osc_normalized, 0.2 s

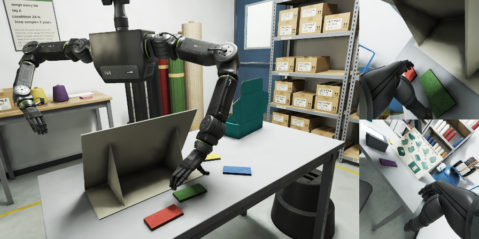R 324 -321 962, 6 12 -99, 42 90 14, 73, tips 13 -3 105, 17 82 106, 3 82 105, -10 82 102, -23 82 89. L 432 400 847, 6 6 -100, -70 71 1, 81, tips 13 31 89, 17 -110 90, 3 -111 91, -10 -111 88, -26 -105 70. Base. Camera 1096 575 1281, -92 -28 -29, -28 96 -5

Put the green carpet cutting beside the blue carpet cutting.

[-0.003, -0.001, 0.001, 0.000, 0.000, 0.000, -0.80, 0.000, 0.000, 0.000, 0.000, 0.000, 0.000, 0.000, 0.000, 0.000, 0.000, 0.000, 0.000, 0.000, 0.000, 0.000, -0.002, -0.001, 0.000, 0.000, 0.000, 0.000, -1.00, 0.000, 0.000, 0.000, 0.000, 0.000, 0.000, 0.000, 0.000, 0.000, 0.000, 0.000, 0.000, 0.000, 0.000, 0.000, 0.000, 0.000, 0.000]
